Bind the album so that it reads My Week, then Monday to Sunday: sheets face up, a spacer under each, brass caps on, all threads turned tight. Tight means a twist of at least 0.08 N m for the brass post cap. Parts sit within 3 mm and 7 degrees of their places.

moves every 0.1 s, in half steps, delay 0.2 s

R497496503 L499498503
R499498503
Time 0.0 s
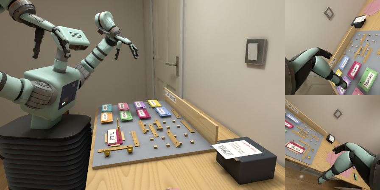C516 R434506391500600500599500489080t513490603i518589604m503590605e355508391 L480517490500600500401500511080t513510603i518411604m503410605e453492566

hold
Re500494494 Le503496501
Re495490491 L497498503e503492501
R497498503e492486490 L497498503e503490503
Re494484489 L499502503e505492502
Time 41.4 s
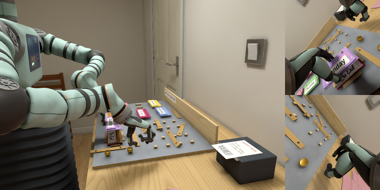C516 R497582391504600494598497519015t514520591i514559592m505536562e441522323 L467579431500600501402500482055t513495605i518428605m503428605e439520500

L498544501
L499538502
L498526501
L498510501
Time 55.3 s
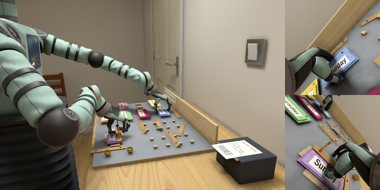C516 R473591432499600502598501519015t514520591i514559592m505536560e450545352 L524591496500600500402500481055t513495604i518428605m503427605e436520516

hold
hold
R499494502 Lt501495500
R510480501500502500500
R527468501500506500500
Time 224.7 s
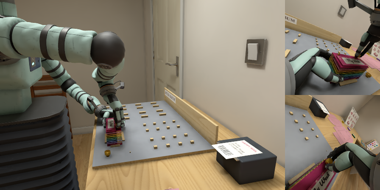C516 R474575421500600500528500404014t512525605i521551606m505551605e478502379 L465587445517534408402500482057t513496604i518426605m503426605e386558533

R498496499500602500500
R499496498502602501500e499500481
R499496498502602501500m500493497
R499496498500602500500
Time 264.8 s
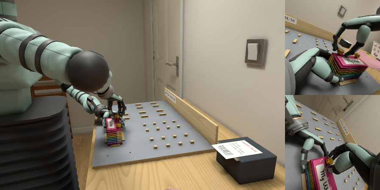C516 R470575443500600499542501591031t512517604i520561605m505561605e471508353 L465587445517534408402500482058t513496604i518426605m503426605e386558533

R501494502502432501500
R502494501500442500500t501500500
R504496499498438499500e510480530
R502496501498424499500
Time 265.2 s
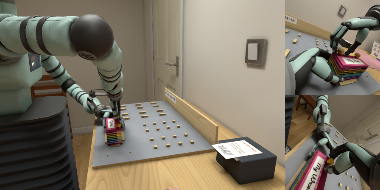C516 R470575443500600500492500600030t512518604i520561605m505560605e475490360 L465587445517534408402499482058t513496604i518426605m503426605e386558534

R496496501501410502500
R496496501501400502500
R496496501501396502500
R495496503499396502500
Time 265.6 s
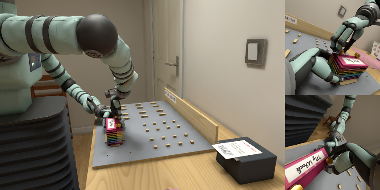C516 R471575443501600499436501577030t513518604i520561605m505560605e476500365 L465587445517534408402500482058t513496604i518426605m503426605e386558534

R498496501498394499500e510506588
R498496501499394498500
R498496501499396498500
R498498499499396498500e497492582
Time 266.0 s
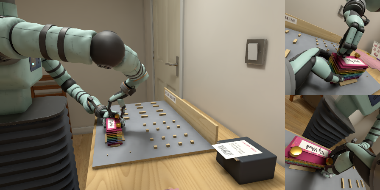C516 R470575443500600501400500507030t513518604i520561605m505560605e478503382 L465587445517534408402500482058t513496604i518426605m503426605e386558534

R499498498499394498500
R499498498499394498500
R498498499499394498500
R498498499499394496500e493490540
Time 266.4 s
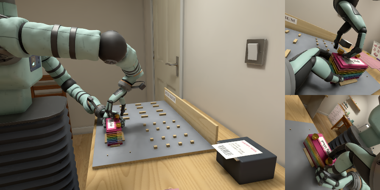C516 R470575444499600501426500433030t513518604i520561605m505560605e477502397 L465587445517534408402500482058t513496604i518426605m503426605e386558534

R499496498499396496500
R497496497499396498500
R499498498500396500500
R499498498500396500500
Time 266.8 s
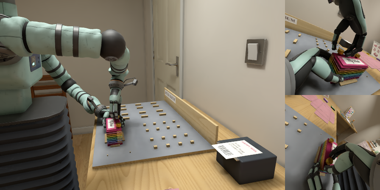C516 R470574444500600500509500400030t513518604i520561605m505560605e476502402 L465587445517534408402500482058t513496604i518426605m503426605e386558534

R499498498501406498500
R498498499501446498500
hold
R498498499
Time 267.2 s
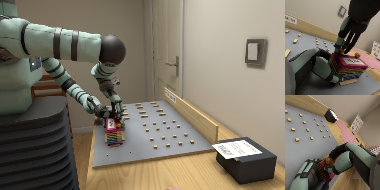C516 R470575443500600500565500424030t513518604i520561605m505560605e476507396 L465587445517534408402500482058t513496604i518426605m503426605e386558534

hold
Rt500503500i500497500m500496500
R499496498500502500500t500505500i500496500m500495500
R499498498500504500500i500496500m500495500
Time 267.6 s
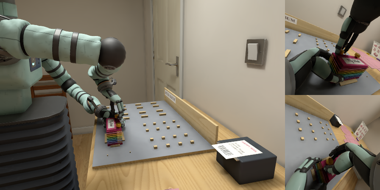C516 R470575444500600500567500426029t513518604i520560605m505560605e476507396 L465587445517534408402500482058t513496604i518426605m503426605e386558534

Rt500504500i500495500m500495500
R498496499500504500500t500504500i500495500m500495500
R498496499500510500500t500504500i500495500m500495500
R498498499500522500500t500504500i500495500m500499500
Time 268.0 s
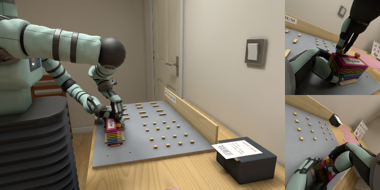C516 R470575443500600500565500424019t513523604i520555605m505554606e476506397 L465587445517534408402500482058t513496604i518426605m503426605e386558534

R498498499500558500500t500501500i500499500m500498499
R496498499500590500500t501507498i499497499m500495498e496478530
R498498499500602500500t501513496i499495498m500492497
R498496499500604500500t502516494i499493497m500491496
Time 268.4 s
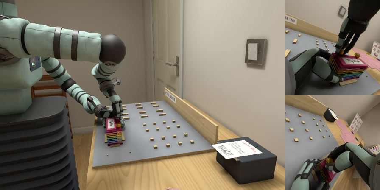C516 R470575443500600500538500407016t513524605i520553606m505553606e476502401 L465587445517534408402500482058t513496604i518426605m503426605e386558533

R499496498500604500500i499492497
R499496498500602500500i498491497m500490496
R501496498502604501500t501515495i498492498
R499496498502604499500
